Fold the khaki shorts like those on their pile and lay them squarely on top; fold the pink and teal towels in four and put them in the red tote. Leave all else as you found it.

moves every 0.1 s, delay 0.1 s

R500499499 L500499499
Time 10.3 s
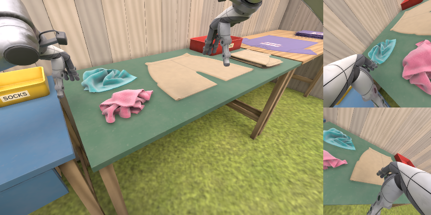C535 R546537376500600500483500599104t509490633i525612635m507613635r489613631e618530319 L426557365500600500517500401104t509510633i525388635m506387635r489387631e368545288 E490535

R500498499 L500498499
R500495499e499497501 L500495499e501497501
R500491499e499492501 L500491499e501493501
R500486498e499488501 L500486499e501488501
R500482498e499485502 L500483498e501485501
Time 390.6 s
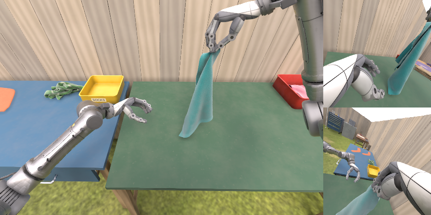C543 R547549375478597500414480546000t519550631i526556634m507561635r489554632e612570317 L486620368583554483474510404048t513481634i525417635m507417635r488417631e390620281 E500543

Rt502522489
Rt502522489
Rt502522488
Rt502522488
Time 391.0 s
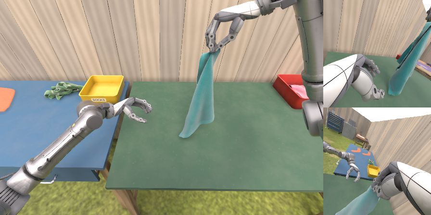C543 R547549375478597500414480546000t519550631i526556634m507561635r489554632e612570317 L486620368583554483474510404048t513481634i525417635m507417635r488417631e390620281 E500543

Rt502522488
Rt502522488
Rt502522488
Rt502522488
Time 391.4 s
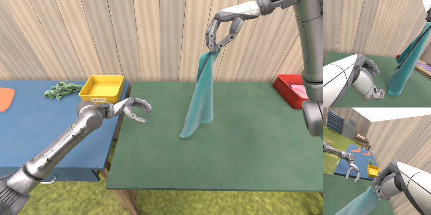C543 R547549375478597500414480546000t519550631i526556634m507561635r489554632e612570317 L486620368583554483474510404048t513481634i525417635m507417635r488417631e390620281 E500543

Rt502522488
Rt502522488
Rt502522488
Rt502522488
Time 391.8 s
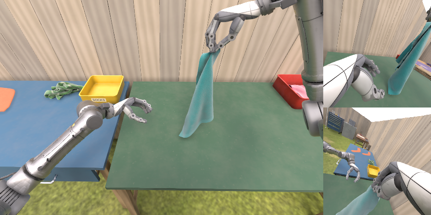C543 R547549375478597500414480546000t519550631i526556634m507561635r489554632e612570317 L486620368583554483474510404048t513481634i525417635m507417635r488417631e390620281 E500543

Rt502522488
Rt502522488
Rt502522488
Rt502522488
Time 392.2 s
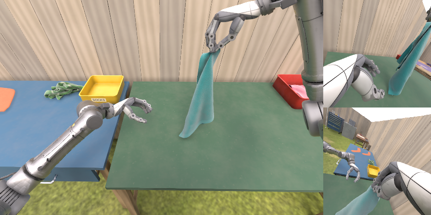C543 R547549375478597500414480546000t519550631i526556634m507561635r489554632e612570317 L486620368583554483474510404048t513481634i525417635m507417635r488417631e390620281 E500543

Rt502522488
Rt502522488
Rt502522488
Rt502522488
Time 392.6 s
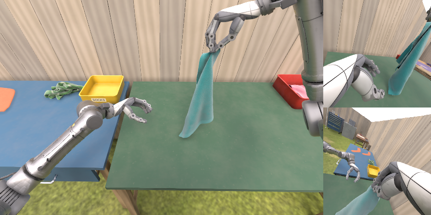C543 R547549375478597500414480546000t519550631i526556634m507561635r489554632e612570317 L486620368583554483474510404048t513481634i525417635m507417635r488417631e390620281 E500543

Rt502522488
Rt502522488
Rt502522488
Rt502522488
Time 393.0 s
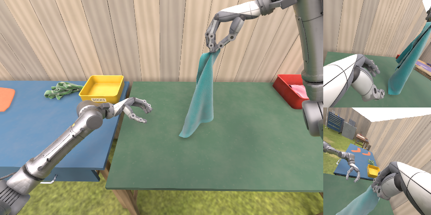C543 R547549375478597500414480546000t519550631i526556634m507561635r489554632e612570317 L486620368583554483474510404048t513481634i525417635m507417635r488417631e390620281 E500543

Rt502522488
Rt502522488
Rt502522488
Rt502522488
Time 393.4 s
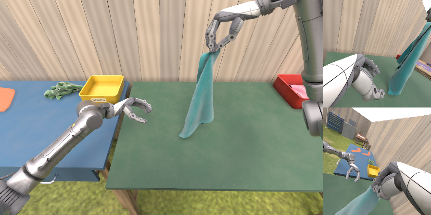C543 R547549375478597500414480546000t519550631i526556634m507561635r489554632e612570317 L486620368583554483474510404048t513481634i525417635m507417635r488417631e390620281 E500543

Rt502522488
Rt502522488
Rt502522488
Rt502522488
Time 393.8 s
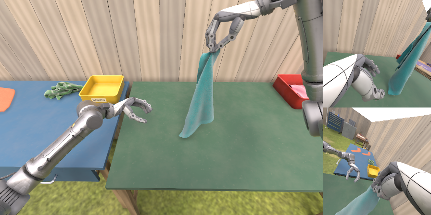C543 R547549375478597500414480546000t519550631i526556634m507560635r489554632e612570317 L486620368583554483474510404048t513481634i525417635m507417635r488417631e390620281 E500543

Rt502522488
Rt502522488
Rt502522488
Rt502522488
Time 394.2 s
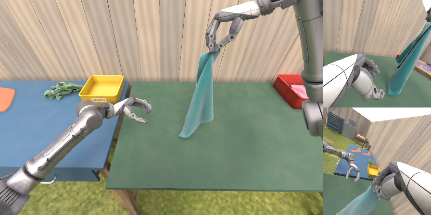C543 R547549375478597500414480546000t519550631i526556634m507560635r489554632e612570317 L486620368583554483474510404048t513481634i525417635m507417635r488417631e390620281 E500543

Rt502522488
Rt502522488
Rt502522488
Rt502522488
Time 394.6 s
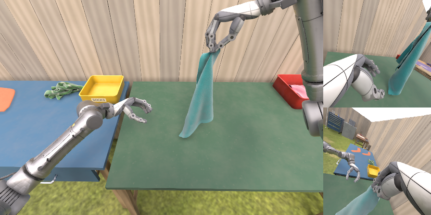C543 R547549375478597500414480546000t519550631i526556634m507560635r489554632e612570317 L486620368583554483474510404048t513481634i525417635m507417635r488417631e390620281 E500543

Rt502522488
Rt502522488
Rt502522488
Rt502522488
R500499499t502522488 L501499500500498500500
R499500501t502522488 L503500502499497499500
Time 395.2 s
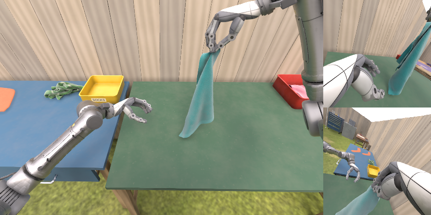C543 R547549375478597500414480546000t519550631i526556634m507560635r489554632e612570317 L486620368583554483474510404048t513481634i525417635m507417635r488417631e390620281 E500543

R497501503t502522488 L506500503499495498500
R496502504t502522488 L508501505499493497500
R496502505t502522488 L509501506498491497500
R496502506t502522488 L511501508498490497500
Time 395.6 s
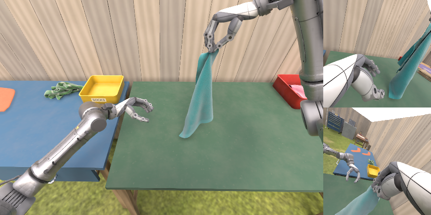C543 R546550377478597500414480547000t519550631i526556634m507560635r489554632e611570318 L489621371585551489482509402048t513481634i525417635m507417635r488416631e396625279 E500543

R495501506t502522488 L513501508498489497500
R495501506t502522488 L513502508498489497500
R495501506t502522488 L513502508498489497500
R495501507501500500500t502522488 L514502509498489497500
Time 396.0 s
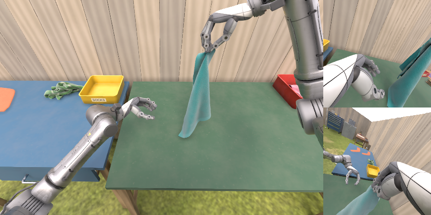C543 R544551380478597500414480546000t519550631i526556634m507560635r489554632e608570319 L494621375588547501498506400048t513481634i525417635m507417635r488416631e409633277 E500543

R494501507t502522488 L516502509498490497500
R495501507t502522488 L516502509499490497500
R494501507t502522488 L517503509499490498500
R494500507t502522488 L517503508499490498500e533508499
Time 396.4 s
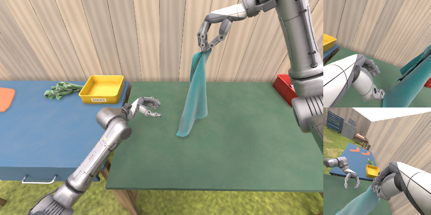C543 R541552384478597501414480546000t519550631i526556634m507561635r489554632e606569321 L501623381589543514515503401048t513481634i525417635m507417635r488416631e424639275 E500543

R495500506t502522488 L517503508499491498500e524503502
R496500505t502522488 L515502507499492498500e517501504
R496500504t502522488 L511501505499494499500e512500504
R497499502t502522488 L507501503500496499500e508500503
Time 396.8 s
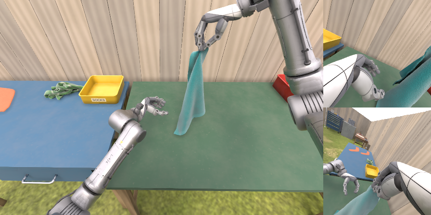C543 R540552387478597501414480546000t519550631i526556634m507561635r489554632e604569322 L508624384588541524526500403048t513481634i525417635m507417635r488416631e432640276 E500543

Rt502522488 L503500501500498499500e504499502
Rt502522488
Rt502522488
Rt502522488 L499499499
